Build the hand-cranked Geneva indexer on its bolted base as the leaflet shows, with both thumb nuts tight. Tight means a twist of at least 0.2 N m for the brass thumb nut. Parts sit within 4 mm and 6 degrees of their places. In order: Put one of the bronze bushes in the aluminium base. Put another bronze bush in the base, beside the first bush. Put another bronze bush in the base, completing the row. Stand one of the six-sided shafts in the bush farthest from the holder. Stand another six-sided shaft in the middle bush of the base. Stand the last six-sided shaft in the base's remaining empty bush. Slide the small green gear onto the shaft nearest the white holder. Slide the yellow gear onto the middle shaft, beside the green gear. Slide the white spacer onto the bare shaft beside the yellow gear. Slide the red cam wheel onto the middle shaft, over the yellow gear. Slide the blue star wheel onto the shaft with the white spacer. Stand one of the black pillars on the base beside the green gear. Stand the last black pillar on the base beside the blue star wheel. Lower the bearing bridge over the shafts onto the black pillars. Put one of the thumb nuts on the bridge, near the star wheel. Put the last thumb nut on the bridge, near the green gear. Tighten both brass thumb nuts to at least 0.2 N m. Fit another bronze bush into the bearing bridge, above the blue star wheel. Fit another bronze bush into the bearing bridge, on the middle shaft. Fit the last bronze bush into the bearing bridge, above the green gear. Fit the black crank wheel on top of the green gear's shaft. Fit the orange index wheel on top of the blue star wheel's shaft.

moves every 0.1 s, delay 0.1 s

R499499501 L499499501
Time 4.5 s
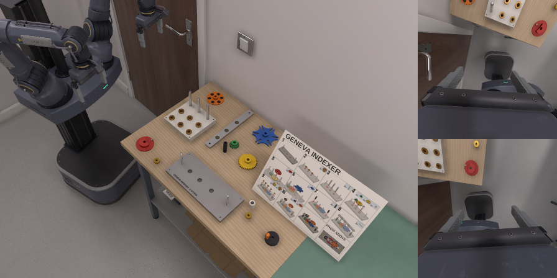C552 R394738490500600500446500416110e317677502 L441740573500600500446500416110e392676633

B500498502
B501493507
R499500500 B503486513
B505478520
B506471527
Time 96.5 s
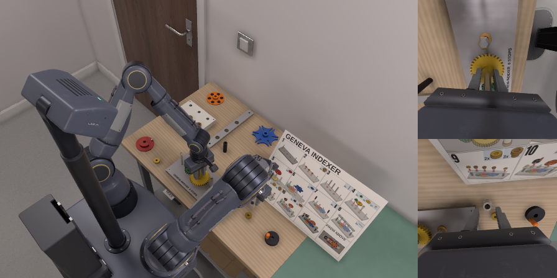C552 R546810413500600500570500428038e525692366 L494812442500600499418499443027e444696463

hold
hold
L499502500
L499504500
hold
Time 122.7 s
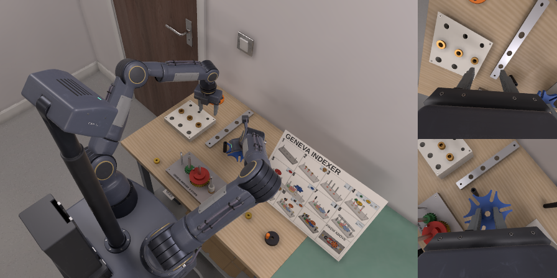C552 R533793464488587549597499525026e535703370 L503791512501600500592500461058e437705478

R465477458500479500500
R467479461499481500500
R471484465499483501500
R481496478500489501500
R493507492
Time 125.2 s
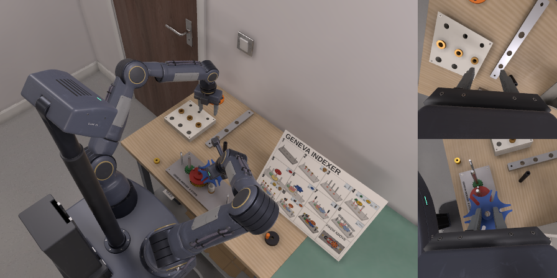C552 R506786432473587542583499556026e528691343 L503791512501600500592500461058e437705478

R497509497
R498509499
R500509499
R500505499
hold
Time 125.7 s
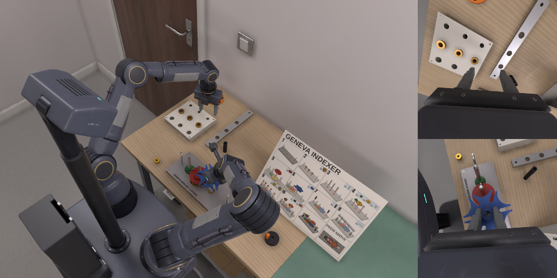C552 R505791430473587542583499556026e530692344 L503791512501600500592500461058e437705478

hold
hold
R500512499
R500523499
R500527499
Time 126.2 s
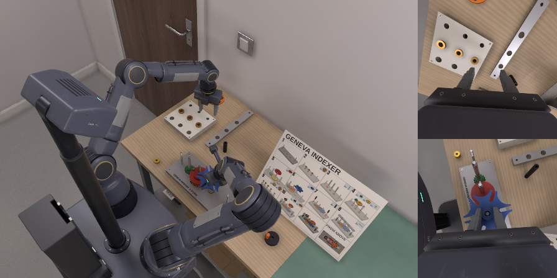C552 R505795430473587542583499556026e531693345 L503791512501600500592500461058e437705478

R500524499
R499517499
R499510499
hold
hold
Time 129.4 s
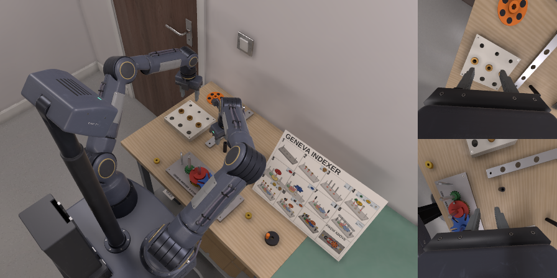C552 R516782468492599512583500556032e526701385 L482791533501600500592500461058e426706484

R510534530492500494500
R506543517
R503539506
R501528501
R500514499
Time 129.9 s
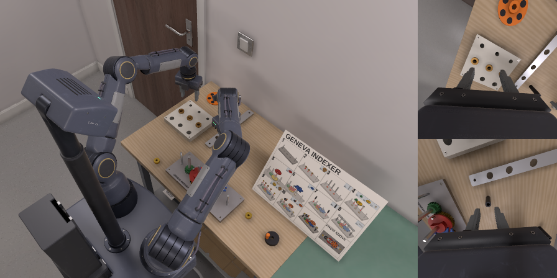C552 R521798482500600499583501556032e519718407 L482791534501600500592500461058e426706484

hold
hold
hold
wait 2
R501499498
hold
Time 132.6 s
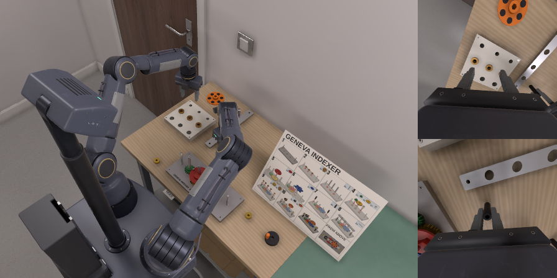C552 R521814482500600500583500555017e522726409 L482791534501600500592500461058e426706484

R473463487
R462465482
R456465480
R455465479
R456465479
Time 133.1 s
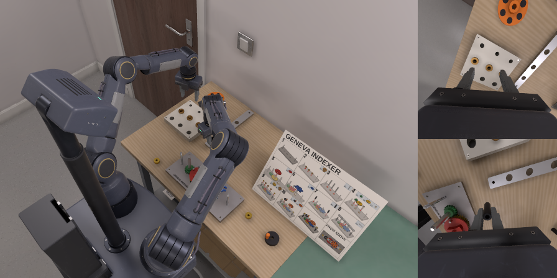C552 R504797475500600501583499555017e517711403 L482791533501600500592499461058e426706484

R456465479
R456465480
R457466480e486481489
R460470481
R464475483
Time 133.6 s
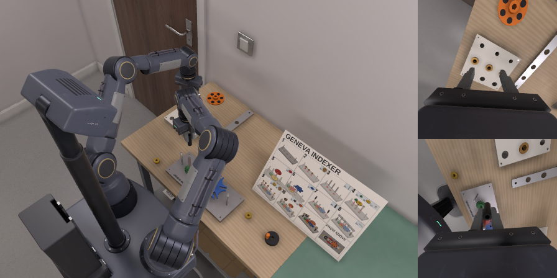C552 R482779465500600501583499555017e509697395 L482791533501600500592499461058e426707484

R477490489
R492505495
R500509498
hold
hold
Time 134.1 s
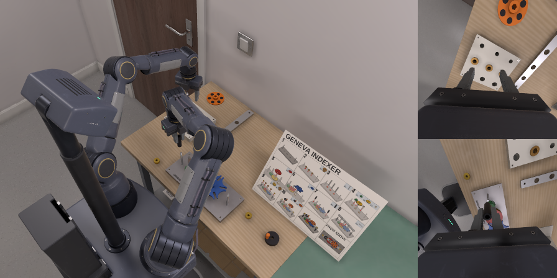C552 R474777462500600500583500555017e505694394 L482791534501600500592500461058e426707484

hold
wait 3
R501505498
R503511498
R503513498
R501511498
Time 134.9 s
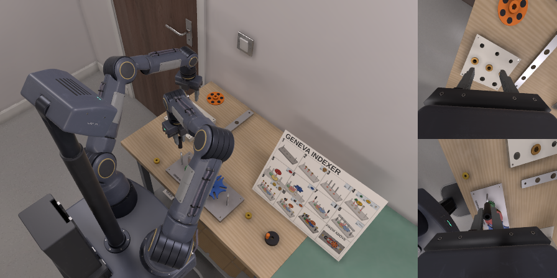C552 R475780462500600500583500555017e506694394 L482791534501600500592500461058e426707484

R500510498
R500511498
R500511499
R500510499
R500508499500500500500
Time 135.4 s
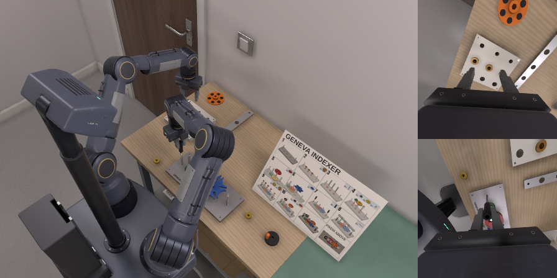C552 R475786461500600500583500555017e506696396 L482791534501600500592500461058e426707484

R500507498
R500506498
R500505498
hold
R500500499
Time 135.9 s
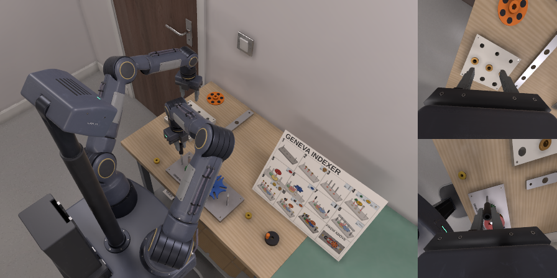C552 R475790461500600500583500555017e506697397 L482791534501600500592500461058e426707484

hold
hold
R500511499
R500523499
R500530499
R500530499
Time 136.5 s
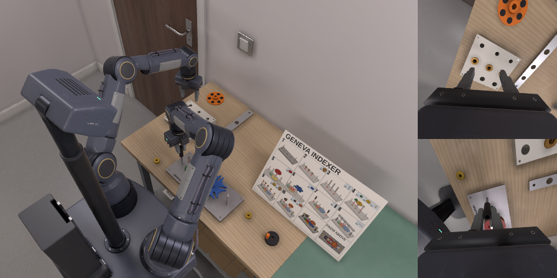C552 R475796461500600500583500555017e506699399 L482791533501600500592500461058e426707484

R500529499
R500527499
R500521498
R500514499
R500506499
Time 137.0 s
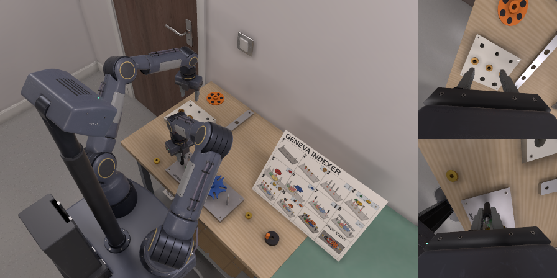C552 R475809461500600500583500555017e506705405 L482791534501600500592500461058e426707484

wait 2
R500500498500500500510
R500499498500500500509
hold
R500499499
hold
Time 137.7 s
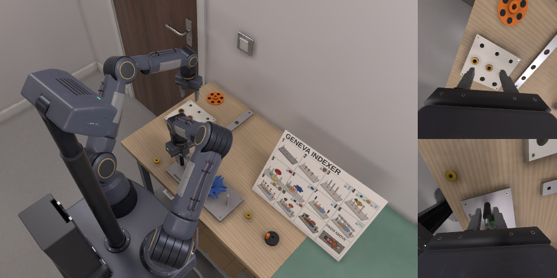C552 R475810461500600500583500555027e506705406 L482791534501600500592500461058e426707484

hold
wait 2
R500489499
R500476499e504492491
R500461499e504487485
R502455499500501500506e503484483
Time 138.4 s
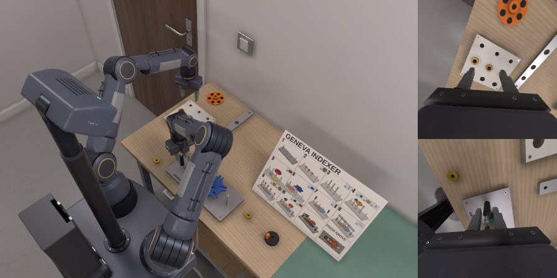C552 R475806461500600500583500555026e506704404 L482791534501600500592499461058e426706484

R510463502501505500500
R520478504503511499500
R528494507504515498500
R534500509504518498500
R535504509504518499500
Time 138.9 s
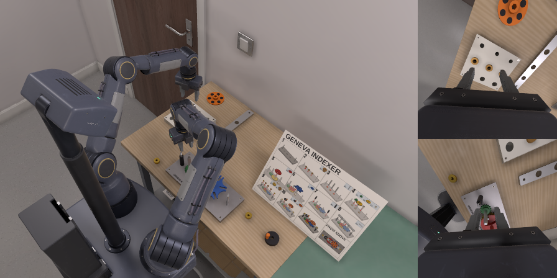C552 R482791463502600503590497544032e508697396 L482791533501600500592500461058e426707484

R535505509505518498500
R535505509505518498500
R535505509505519498500
R536505509505519498500
R536505508505519498500
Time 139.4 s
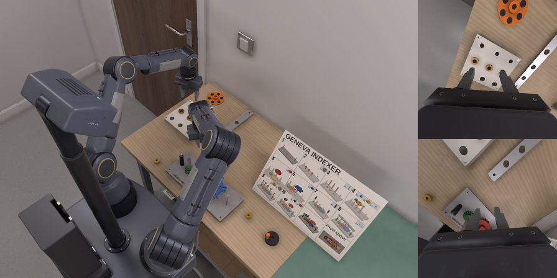C552 R500794469507599510599492512032e511698395 L482791534501600500592500461058e426706484

R535504508505518498500
R535504508505518498500
R535504509505518498500
R535504509505518498500
R536504509505519498500
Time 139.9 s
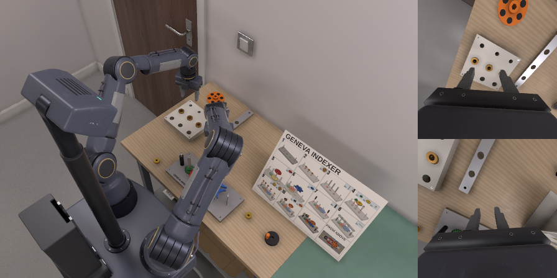C552 R519797473514598514597489478032e513700396 L482791533501600500592500461058e426706484

R535504508504518498500
R536503507505519498500
R535503506505518498500e507512506
R536503506505518498500
R536503505505518498500
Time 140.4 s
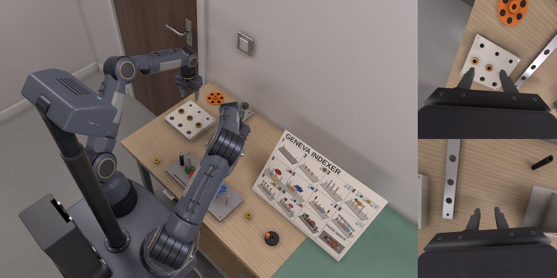C552 R537799478522596516584489447032e515705400 L482791534501600500592500461058e426706484

R539502504505518498500
R541501503505518498500
R545501502505519498500
R546501501505518498500
R548500499505518498500
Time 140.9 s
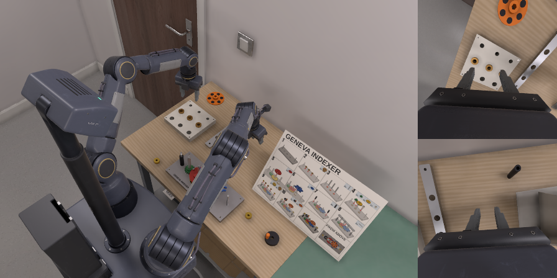C552 R558801480531594515562493422032e518712403 L482791533501600500592500461058e426706484

R547499498505518498500
R548499497504518498500
R546499498504517498500
R536499498504514498500
R524498498503510499500
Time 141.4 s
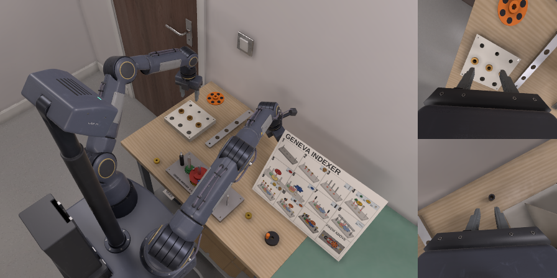C552 R583801480538592511533498406032e524725407 L482791533501600500592500461058e426706484

R512498498502505499500
hold
hold
hold
hold
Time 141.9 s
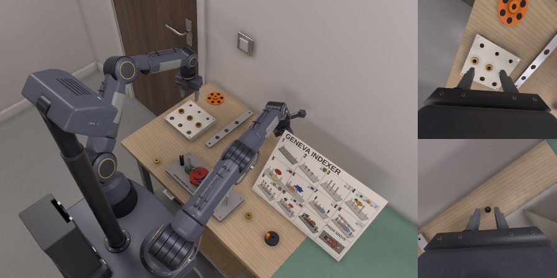C552 R590801479540591510524500403032e526730408 L482791533501600500592500461058e426706484

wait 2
R500509498
R501519498500500501500
R501525498
R500523499
R499518499
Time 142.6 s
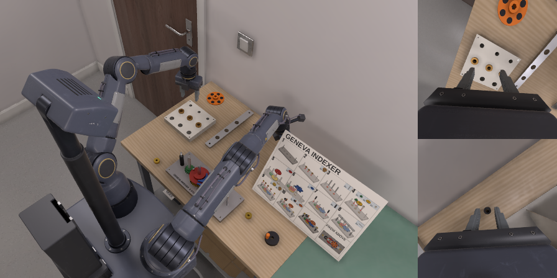C552 R590808479539592510524500403032e526734409 L482791533501600500592500461058e426706484

R499514498500500500468
R500507498
R500503498
hold
R499500499
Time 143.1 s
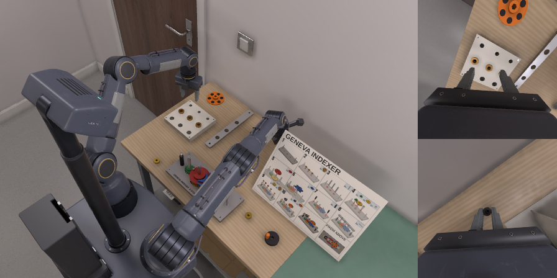C552 R590813479539591510524500403017e527737409 L482791533501600500592500461058e426706484

hold
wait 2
R490493496500503500500
R479485494500506500500
R465480491500509500500
R454482488500512500500
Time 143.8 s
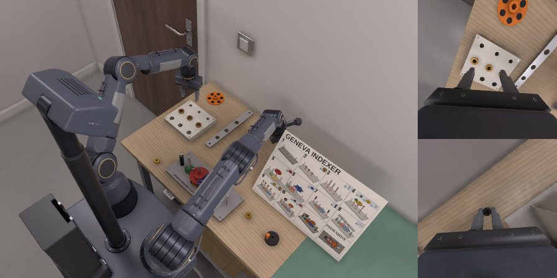C552 R586811478540591508520500402017e525732409 L482791534501600500592500461058e426706484

R449483484500514500500
R451484478500514500500e475464496
R455482471500513500500e478463489
R459481465499512501500
R464480460499511501500
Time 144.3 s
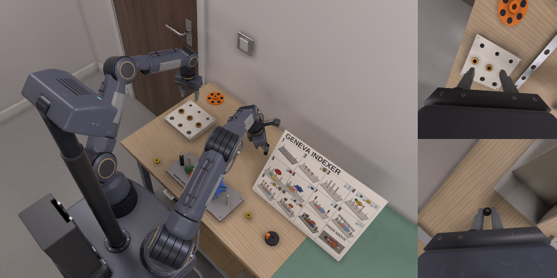C552 R562802470541591500498501400017e512710406 L482791534501600500592500461058e426707484

R468480456500510500500
R471481455500509500500
R472481455499509501500
R472481455499509501500
R471480455500509500500
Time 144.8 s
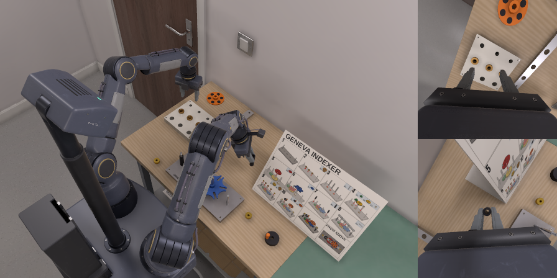C552 R545793449540591493481500402017e501692393 L482791533501600500592500461058e426707484

R471480454500510500500
R471480454499510500500
R471481455499510501500
R471482456499509501500
R475485460499508500500
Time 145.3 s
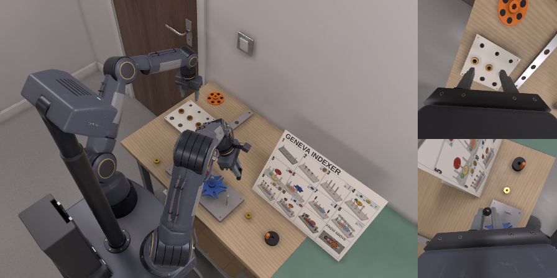C552 R530783426538592486465500406017e492679375 L482791533501600500592500461058e426707484

R479490465499507500500
R487499480500505500500
R495507492
R499507499
R500503499
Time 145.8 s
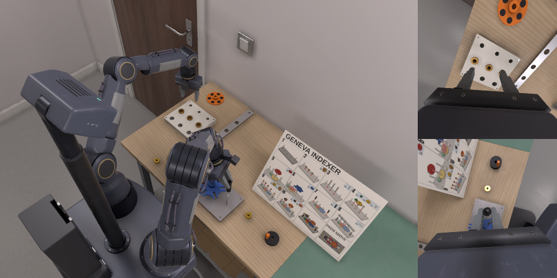C552 R521780413536592482456500410017e490675365 L482791533501600500592500461058e426707484

R500500499
hold
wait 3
R500500500
hold
hold
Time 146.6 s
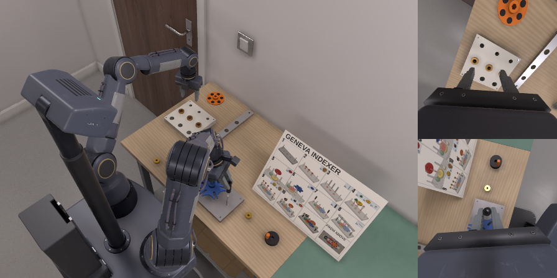C552 R521782413536592482456500410017e490676366 L482791533501600500592500461058e426707484

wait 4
R499504498
R498509498501500499500
R499511498
R499509498
R500507498
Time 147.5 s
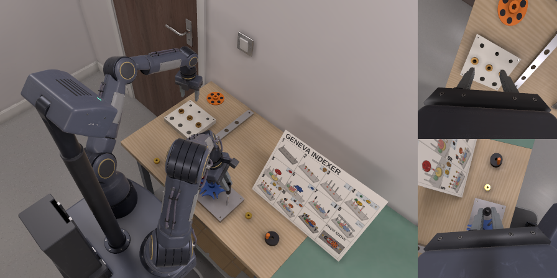C552 R521785413537591483456501410017e489676368 L482791533501600500592500461058e426707484

R500505499
R500505499
R500504499
R500503499
hold
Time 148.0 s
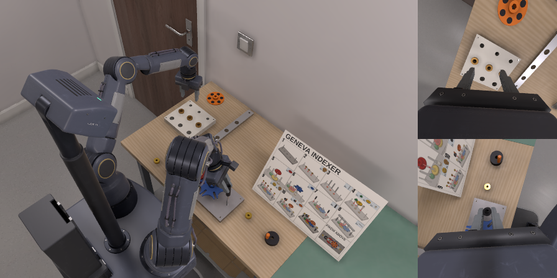C552 R521788413537591483456501410017e489677370 L482791533501600500592500461058e426707484

hold
hold
R500511499
R500523499
R500530499e503510526
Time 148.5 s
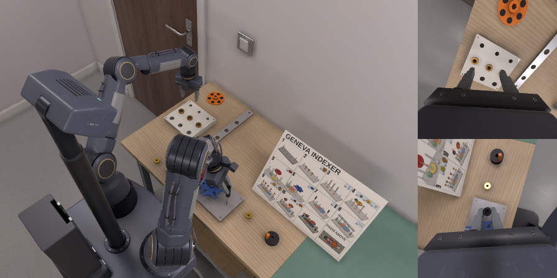C552 R521791413537591483456501410017e489677372 L482791533501600500592500461058e426707484

R499530499
R499529498
R500527498
R500522499
R499515499
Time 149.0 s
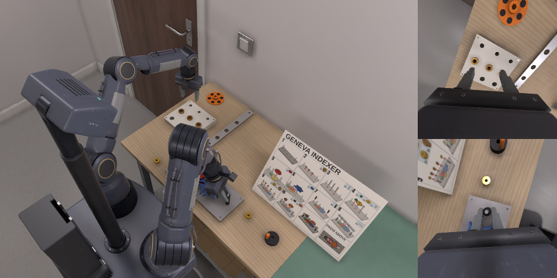C552 R521806413537591482456501410017e489683386 L482791533501600500592500461058e426707484

hold
R499501499
hold
hold
R500499499500500500510
R500499499500500500509
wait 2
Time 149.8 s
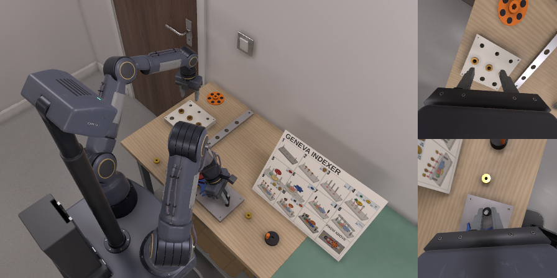C552 R521809413537591483456501410017e489685389 L482791533501600500592500461058e426707484

hold
hold
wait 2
R500489499 L514506493500503500488
R500477498500499500500 L529513487500507500500
R503468497501498501500 L540519482500510500500
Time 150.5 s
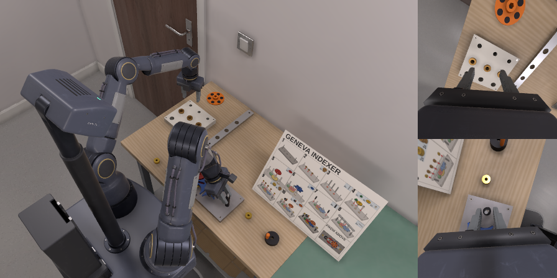C552 R521806413537591483456501410026e489685388 L486793532501600500591499458056e427707484

R507466495501497503515 L543520481500511500500
R512477493501493507500 L543521480500511500500e531524502
R515490492501488510500 L543521481501511500500e531526501
R518498491501486511500 L544522481501511500500e534528497
R519500490502485511500 L544522481500510500500
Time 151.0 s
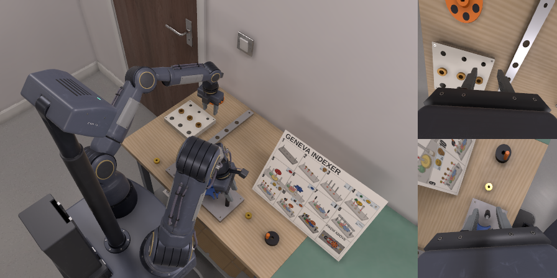C552 R526795410529595489468498405041e496678370 L508804523500600500581500441046e442718484

R520500489502485511500 L541520482500510500500
R519500489502486511500 L537518484500509499500
R518500490502486512500 L529514487501507499500
R518502490502486511500 L519509491501505500500
R517507490502487510500 L509504495
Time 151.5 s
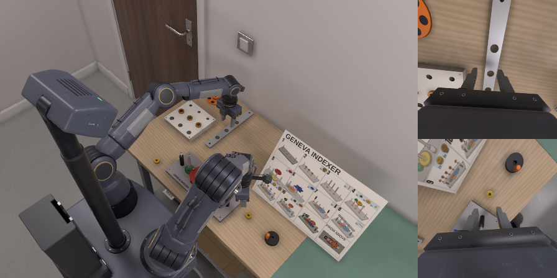C552 R537796405510599498494498400041e508679358 L527814514500600500571500429046e459733480

R513516492501489509500 L502501498500501499500
R508530495501493505500
R503540497500497502500
R500536499
R499524499
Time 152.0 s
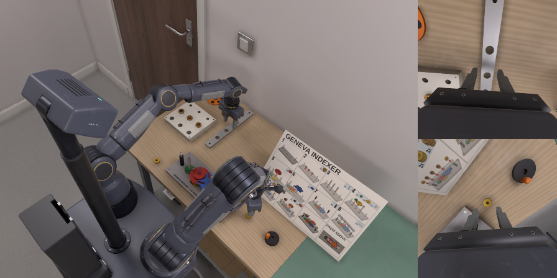C552 R542809402499600500507500400041e519686361 L528814514500600500570500428046e460734479

R499511499
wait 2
R499499500
hold
L499499500
R498499500
hold
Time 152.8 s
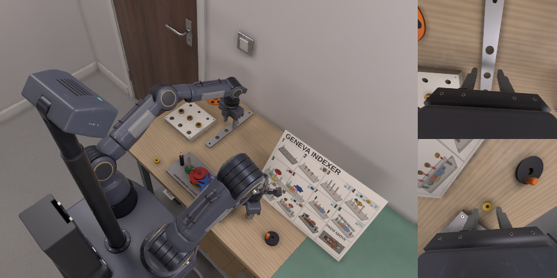C552 R542814402500600500507500400041e522689365 L528814514500600500570500428046e460734479

hold
hold
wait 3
L500510499
L501519499500500501500
L500522499
